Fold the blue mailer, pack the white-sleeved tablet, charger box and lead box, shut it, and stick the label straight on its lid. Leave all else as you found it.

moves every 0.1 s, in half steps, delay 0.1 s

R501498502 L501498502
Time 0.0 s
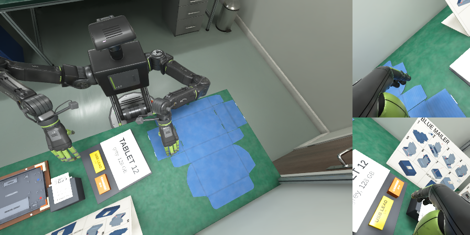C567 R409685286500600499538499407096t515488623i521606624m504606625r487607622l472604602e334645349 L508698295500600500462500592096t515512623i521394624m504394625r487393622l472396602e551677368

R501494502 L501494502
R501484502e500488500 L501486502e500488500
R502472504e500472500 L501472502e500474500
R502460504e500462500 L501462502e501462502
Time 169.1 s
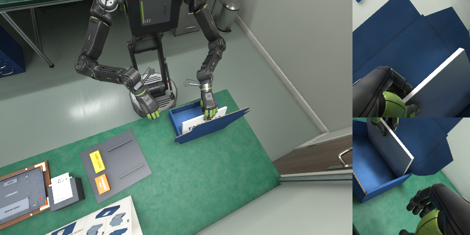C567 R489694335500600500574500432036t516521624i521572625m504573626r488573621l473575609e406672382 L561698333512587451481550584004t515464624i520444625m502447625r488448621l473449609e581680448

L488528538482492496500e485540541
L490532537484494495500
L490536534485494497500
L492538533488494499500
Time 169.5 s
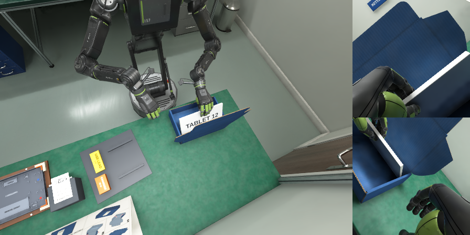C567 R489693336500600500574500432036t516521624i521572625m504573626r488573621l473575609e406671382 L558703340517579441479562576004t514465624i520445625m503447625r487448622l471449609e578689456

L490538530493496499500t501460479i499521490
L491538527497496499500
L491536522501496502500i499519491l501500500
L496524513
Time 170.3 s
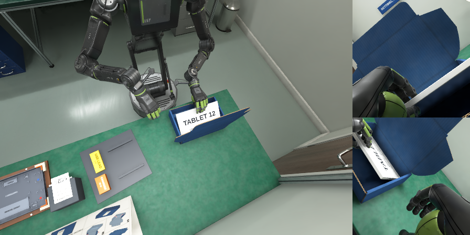C567 R489693335500600500574500432036t516521624i521572625m504573626r488573621l473575609e407672382 L555712348522573436477568570005t513467625i522447624m503447624r487448621l472449609e572697466

L499514503509498504500t500488497i499505499m501503499r500501500
L499514503512498505500t500501500i500499500m500499500r500499500l500499500
L499512503512498505500t500503500i500497500m499497500r500497500l500496500
L501508502511498504500t500503499i500495500m499495500r500495500l499494500
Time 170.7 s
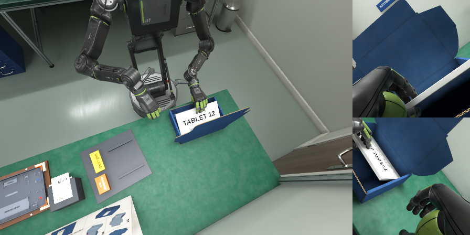C567 R489693336500600500574500432036t516521624i521572625m504573626r488573621l473575609e407672382 L555713348521575438476566571008t514470625i522446625m503447624r487448622l473449609e572697465

L500502500511498504500t501511498i501482500m499486500r500480500l499482501
L500498500508500503500t502523498i500471501m501476501r500470500l500474501
L498496501506500504500t502536496i499465501m501465501r500464500l500463497
L501498502507500501500t502543493i499466500m502462501r501470501l500470495
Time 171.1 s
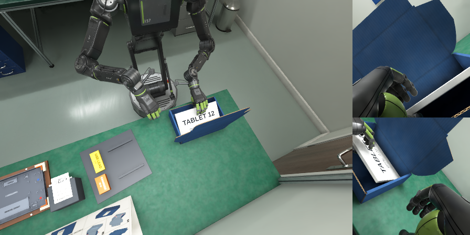C567 R489694335500600500574500432036t516521624i521572625m504573626r488573621l473575609e406672382 L555715348520580443474560575038t514484624i522429625m502432625r487429622l471431610e572697464

L501496502505500502500t503532492i499478498m501474500r501479500l500478493
L501498502506500504500t502520492m501486499l500488495
L497498504506500504500t501510494r500493499
L498500505505500502500t499502499
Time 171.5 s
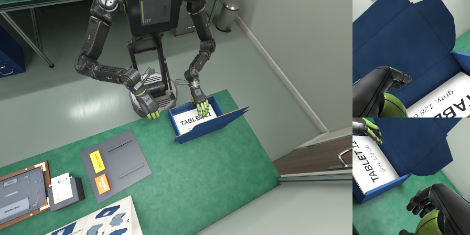C567 R489694335500600500574500432036t516521624i521572625m504573626r488573621l473575609e406672382 L555715348519582446472557578096t518524618i521398625m504396626r488397622l472398604e573696462

L496500506505500502500t499497501
L498500505505500502500t499495502
L498500505505500502500t499494502
L500500504505500502500t499493503
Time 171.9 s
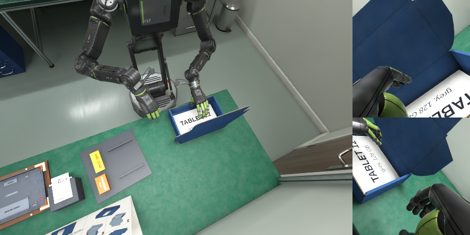C567 R489693335500600500574500432036t516521624i521572625m504573626r488573621l473575609e406672382 L555715348518585450472553580096t517523618i521399626m504394625r488394622l471396602e573695461

L499500503t499492504
L499500503505500502500t499494503
L500502500508500503500e509490487
L501504497511500504500
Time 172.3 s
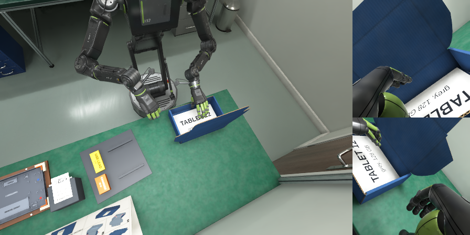C567 R489694335500600500574500432036t516521624i521572625m504573626r488573621l473575609e406672382 L554716349517587453471550582096t515514622i521399626m504394625r488394622l471396602e574694460

L502506499511500504500t500499500
L500504500511502504500
L501504497511500504500
L503504496511500504500
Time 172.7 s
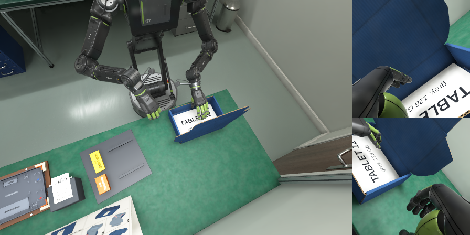C567 R489693335500600500574500432036t516521624i521572625m504573626r488573621l473575609e406672382 L555717348514591460470542586096t515512623i521399626m504394625r488393622l471396602e575692457

L501506497512500505500
L503508496512500505500
L502508495511500504500
L504508494511500504500
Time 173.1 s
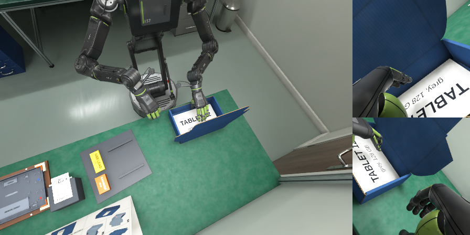C567 R489693335500600500574500432036t516521624i521572625m504573626r488573621l473575609e406672382 L555719347511594468469534589096t515512623i521399626m504394625r488393622l471396602e575691454

L502506495511500504500
L503508496511500504500
L503510496511500504500
L503510496508500503500
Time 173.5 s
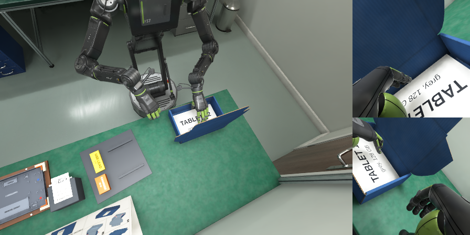C567 R489694335500600500574500432036t516521624i521572625m504573626r488573621l473575609e406672382 L555722346508597477468525591096t515512623i521399626m504394625r488393622l471396602e574689450

L503508496508500503500
L503508496508500503500
L503510496508500503500
L501510497506500504500
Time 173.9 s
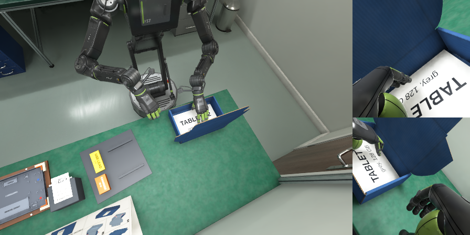C567 R489694335500600500574500432036t516521624i521572625m504573626r488573621l473575609e406672382 L556725345506598483467518593096t515512623i521399626m504394625r488393622l471396602e573687448

L500504500504500503500
hold
hold
hold
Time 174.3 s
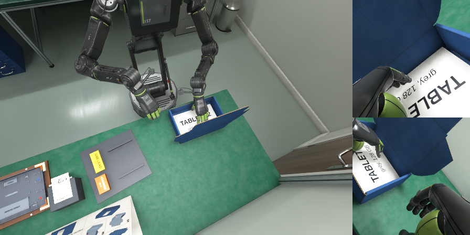C567 R489693335500600500574500432036t516521624i521572625m504573626r488573621l473575609e406672382 L556726345505599487467514593096t515512623i521399626m504394625r488393622l471396602e572687446

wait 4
L501498502
R502498504498494501500t499487500i500513500m500512499r500513500l500512500 L500476500t500489502i500509500m500513501r500512500l501508504
R502498508494486501500t499478500i500522500m500520500r500518501l500521497 L502434499m500513501
R501500511489482501500m500519500r500518501 L503406501499502498500t500491501m500511500r500511500l501508504e521466480
R500502513490482503500r500511500 L503402505501508497500t500495500l500501501
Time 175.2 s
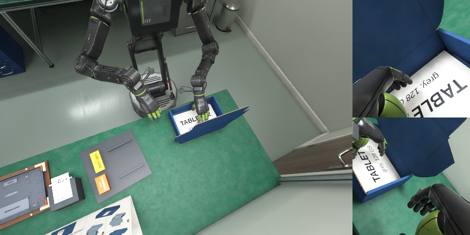C567 R490694336500600498577499436058t515511624i521584626m504583625r488583622l473587609e406672382 L556720344505599487467514593084t515504624i521406626m504404626r488403622l472402606e573685445

R502500513490482503500 L506424512500514496500t500496501m500500499r500502500l500502501
R502500513490482503500 L507452519498518492500t500485501i500507501m500504500
R502500513489482501500 L507476523499522489500t500495500i500502500m500501500
R502500513489480501500 L506486526498526492500t500489500i500505500m500503500
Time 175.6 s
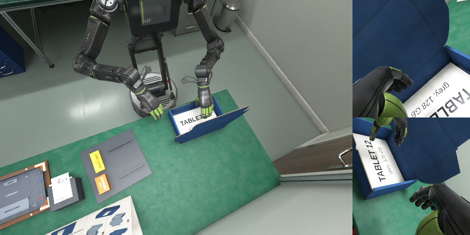C567 R490694338499599490585496448080t514500624i521594625m504594626r488594622l473596607e404672383 L557704346507599485477516596073t515497625i521409626m504408625r488407622l473405607e580679444

R502500513490480503500 L508490529497528490500t500508499i500496499m500498500
R502502513490482503500 L509494531498530487500
R502502513492482502500 L510496533498532487500
R501500511492482502500 L510496533496532488500
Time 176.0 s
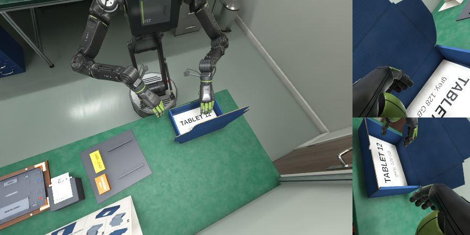C567 R490695340499598482592494462080t514499624i521594625m504594626r488594622l473596606e401671384 L559702352512598482499518598072t515495625i521409625m504408625r488407622l473405607e586677451

R501500511489480501500 L510496533496534488500t500501500
R502500513489480501500 L510496533498534487500
R501500511490482503500 L510496533498532487500
R501502511490482503500 L510496533498532487500
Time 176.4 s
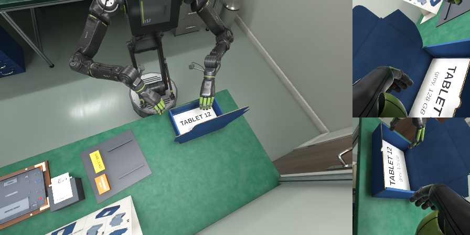C567 R491695342501597475597493476080t514499624i521594625m504594626r488594622l473596606e399671385 L561701359517596476526519595076t515499625i521408625m504407625r488407622l473405607e594674459

R501502511490482503500 L510496533498532487500
R499500512492482502500 L510496533496532488500
R499500512491480500500 L510496533496532488500
R499502512489480501500 L510496533498532487500
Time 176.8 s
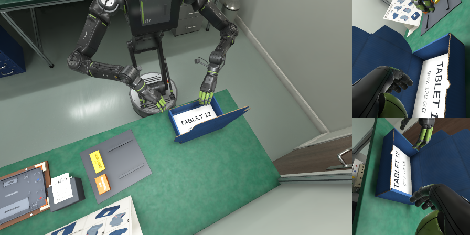C567 R491696343503595468599494491080t514499624i521594625m504594626r488594622l473596606e398670385 L564700365519593470550517585076t515499625i521408625m504407625r488407622l473405607e600669467

R499502512490482503500 L510494533498532487500
R501502511490482503500 L510494533498532487500
R501500511489482501500 L510496533498534487500
R499502512490482503500 L510498533498534487500
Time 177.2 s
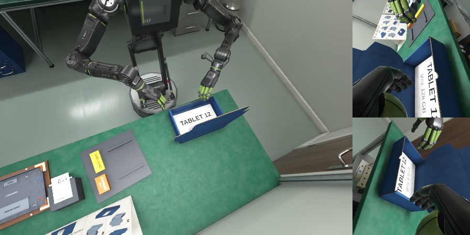C567 R491697345507592461600495506080t514499624i521594625m504594626r488594622l473596606e396670386 L566700372520591463571512569076t515499625i521408625m504407625r488407622l473405607e604663474

R499502512490480503500 L510496533498532487500
R498500510491480500500 L510496533498532487500
R498500510491482500500 L510496533498532487500
R499502512490482503500 L509496531498532487500
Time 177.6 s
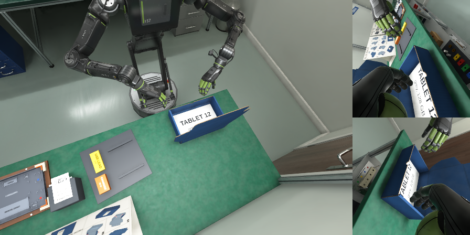C567 R492697347512589456598497521080t514499624i521594625m504594626r488594622l473596606e394669387 L568699379518588457587506549076t515499625i521408625m504407625r488407622l473405607e607659480

R500500509492486502500 L507496523497526490500
L504496512
R499500503500498500500
R498500501 L498498501
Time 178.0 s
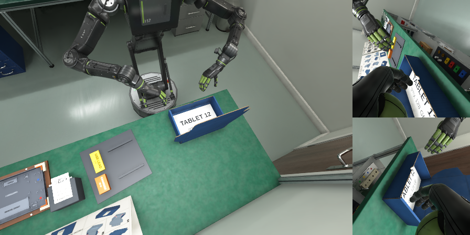C567 R492697348515586452595500530080t514499624i521594625m504594626r488594622l473596606e393669387 L570699384516586452595500533076t515499625i521408625m504407625r488407622l473405607e608657483

hold
hold
hold
R498496501 L498500501
R497496499
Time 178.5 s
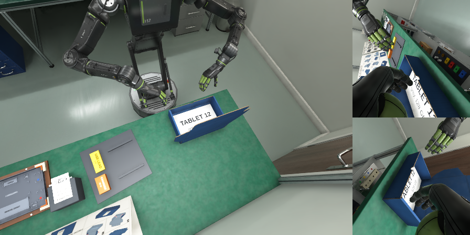C567 R492698348516587453595500531080t514499624i521594625m504594626r488594622l473596606e393669387 L570699384516586452594500533076t515499625i521408625m504407625r488407622l473405607e608657483

hold
hold
L497498504
Le501494497
B501496501
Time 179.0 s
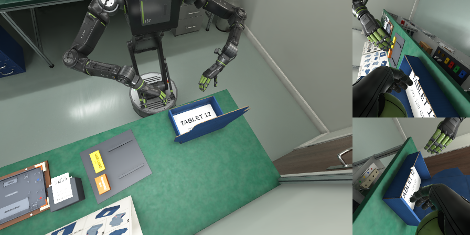C567 R492697348516587453595500531080t514499624i521594625m504594626r488594622l473596606e393669387 L570699384516586453594500533076t515499625i521408625m504407625r488407622l473405607e608657483

B502489502
R496500500 B504481504
B506473505
B507465507
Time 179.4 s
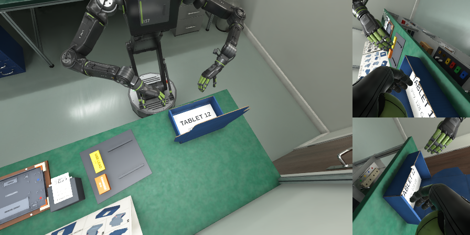C567 R490697346516587452595500532080t514499624i521594625m504594626r488594622l473596606e390669384 L567699382516586452594501534076t515499625i521408625m504407625r488407622l473405607e604656481

B508459508
B509454509
B511448510
B512444512
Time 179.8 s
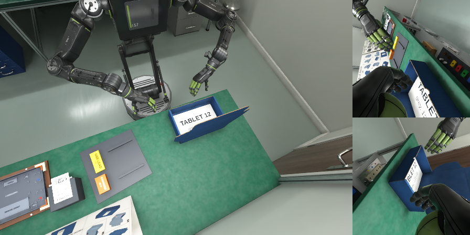C567 R477698336517587453594500534080t514499624i521594625m504594626r488594622l473596606e377669372 L554699374518586453593500536076t515499625i521408625m504407625r488407622l473405607e589656474

B513440513
L497498499 B513438513
B513436513
B514435513
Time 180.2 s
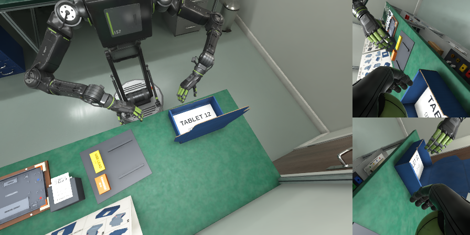C567 R460697321519587454593500537080t514499624i521594625m504594626r488594622l473596606e359669353 L536699362520586454592500539076t515499625i521408625m504407625r488407622l473405607e567656463

B514435513
B513437512
B512440512
L500498504500502500500 B512442512
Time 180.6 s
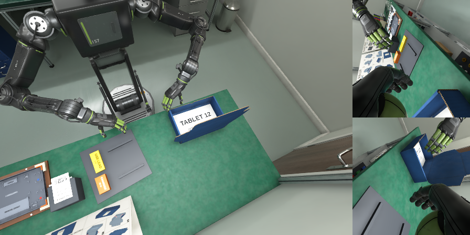C567 R442698303521587455591500541080t514499624i521594625m504594626r488594622l473596606e340669332 L516699347521586455590500543076t515499625i521408625m504407625r488407622l473405607e544656450

B512446511
L501498502 B510451509
B509457508
B508463508
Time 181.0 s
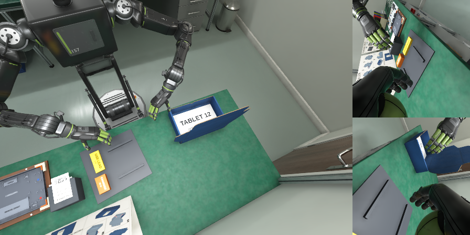C567 R427698288522587455590500544080t514499624i521594625m504594626r488594622l473596606e325669313 L500699334523587455589500545076t515499625i521408625m504407625r488407622l473405607e524656438

B506470507
B504478505
B503485503
hold
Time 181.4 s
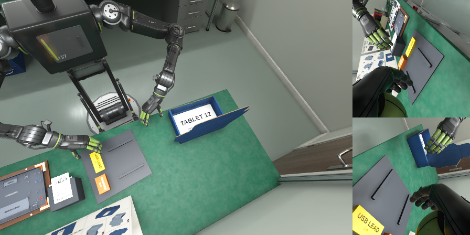C567 R420698279523587456589500546080t514499624i521594625m504594626r488594622l473596606e317669302 L491699327524587456588500547076t515499625i521408625m504407625r488407622l473405607e513656432

hold
hold
hold
hold
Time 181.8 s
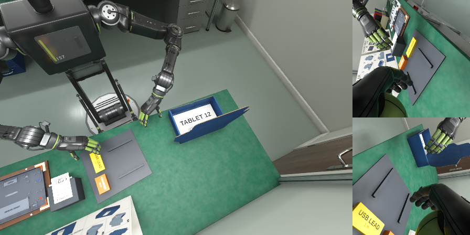C567 R419697279523587456589500546080t514499624i521594625m504594626r488594622l473596606e316669301 L490699327524587456588500547076t515499625i521408625m504407625r488407622l473405607e512656431

hold
R512504458
R531510415
R538514402500498500500
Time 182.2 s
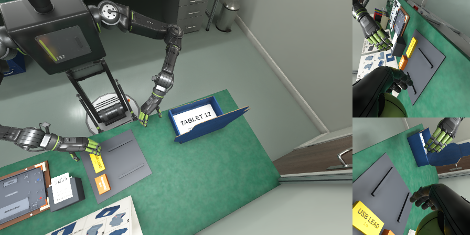C567 R420698275523587456589500546080t515499624i521594625m504594626r488594622l473596606e318669300 L490699327524587456588500547076t515499625i521408625m504407625r488407622l473405607e512656431

R536514403
R532516409
R528526423
R518554451
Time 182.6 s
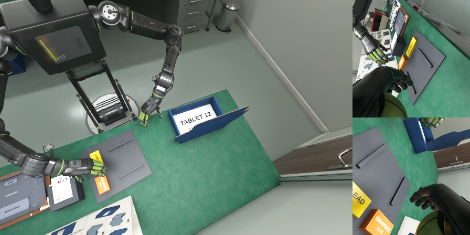C567 R429702253523587457588500547080t515499624i521594625m504594626r488594622l473596606e332669296 L490699326523587456588500547076t515499625i521408625m504407625r488407622l473405607e512656431

R507574478
R500554496
hold
hold
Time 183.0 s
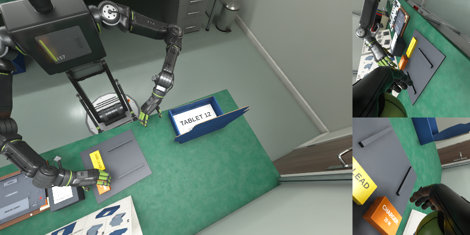C567 R431715246523587457588500547080t515499624i521594625m504594626r488594622l473596606e340672297 L490699327523587456588500547076t515499625i521408625m504407625r488407622l473405607e512656431

hold
R501532502
R503562501
R503558501
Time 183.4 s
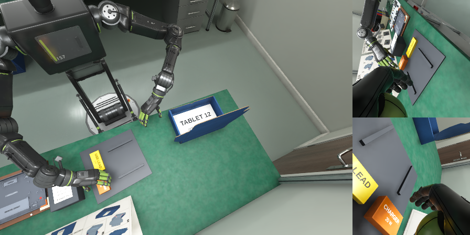C567 R432717246524587456588500547080t515499624i521594625m504594626r488594622l473596606e340673298 L490699327524587456588500547076t515499625i521408625m504407625r488407622l473405607e512656431

R501536502
R499526503
R497522504
R496512502500502500500
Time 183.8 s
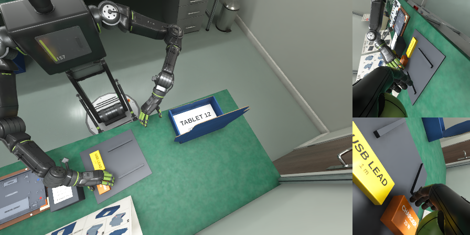C567 R432728246524587456588500547080t515499624i521594625m504594626r488594622l473596606e343677300 L490699327523587456588500547076t515499625i521408625m504407625r488407622l473405607e512656431

hold
hold
Rt500507500i500494500m500495499r500496500l499499501
hold
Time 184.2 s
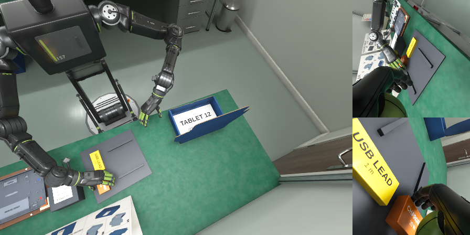C567 R432730246523587456589500546080t515500624i521594625m504594626r488594622l473596606e343678301 L490699327523587456588500547076t515499625i521408625m504407625r488407622l473405607e512656431

Rt500507500i500494500m500495500r500496500l500498501
Rt500506500i500494500m500495500r500496500l500495502
R498498501t500506500i500494500m500495500r500496500l500495502
Rt500506500i500494500m500495500r500496500
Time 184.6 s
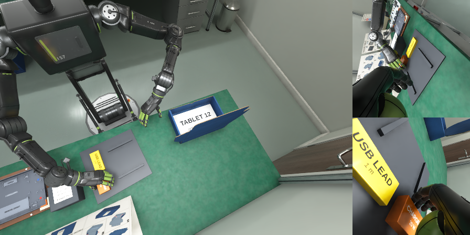C567 R432730246523587456589500546063t515508624i521586625m504587625r488589622l472592608e343678301 L490699327523587456588500547076t515499625i521408625m504407625r488407622l473405607e512656431

Rt500505500i500494500m500495500r500495500l500495501
Rt500504500i500495500m500495500r500495500l500496500
Rt500504500i500495500m500495500r500495500l500497500
Ri500495500m500495500r500495500l500497499
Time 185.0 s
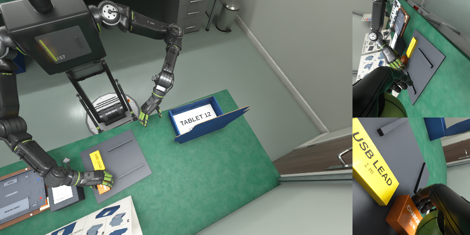C567 R432730246523587456589500546052t515514624i521580625m504581625r488583622l473585610e343678301 L490699327523587456588500547076t515499625i521408625m504407625r488407622l473405607e512656431

Rt500499500i500500501m500495500r500495500l500496500
Rt500501500i500499500m500501500r500493500l500492500
Rt501507500i500498500m500501500l500493500
Rt501514499i500495499m499500500
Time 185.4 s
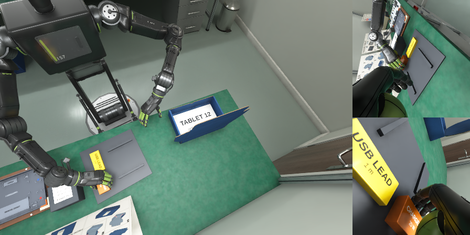C567 R432730246523587456589500546051t515513624i521578626m504579625r488577622l473579609e343678301 L490699327523587456588500547076t515499625i521408625m504407625r488407622l473405607e512656431

Ri500494499m500497499
Rt501513498i500492499m500496499r500497499l500499500
Rt500513498l500499500
Rm500497500
Rl500499500
R498490501
R498452501
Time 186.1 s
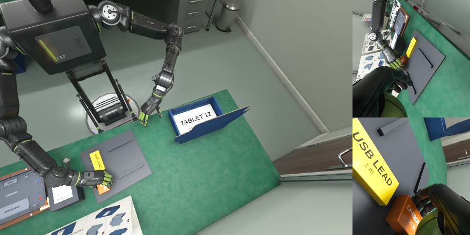C567 R432730246523587456589500546047t515515624i521578625m504578625r488577622l473575609e343678301 L490699327523587456588500547076t515499625i521408625m504407625r488407622l473405607e512656431

R496410502
R487396514500498500500e464462478
R473402527
R459412539500498500500
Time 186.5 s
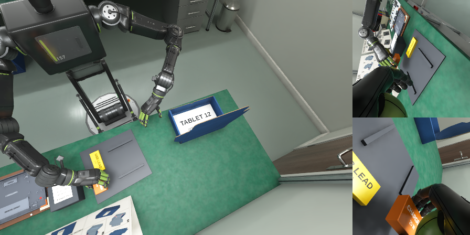C567 R431714247523587456589500547047t515515624i521578625m504578625r488577622l473575609e338672297 L490699327523587456588500547076t515499625i521408625m504407625r488407622l473405607e512656431

R448418547500496500500
R443422551502496499500
R444422553502496499500
R444420553502494499500
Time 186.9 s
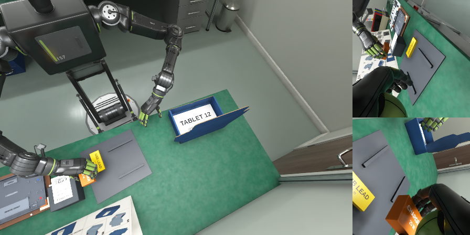C567 R421696257524586456587500548047t515515624i521578625m504578625r488576622l473575609e323666297 L490699327524587456588500547076t515499625i521408625m504407625r488407622l473405607e512656431

R446420552
R446420552502496499500
R448426549500496500500 L492498497
R466454531 L463500476
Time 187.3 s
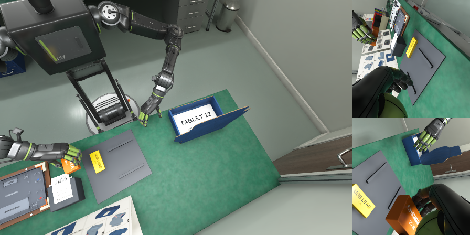C567 R409679268526586457586499551047t515515624i521578625m504578625r487576622l473575609e310659299 L490699327524587456588500547076t515499625i521408625m504407625r488407622l473405607e512656431

R489484510 L433502453
R499498498503500501500 L420504440
L417504439
L417504443
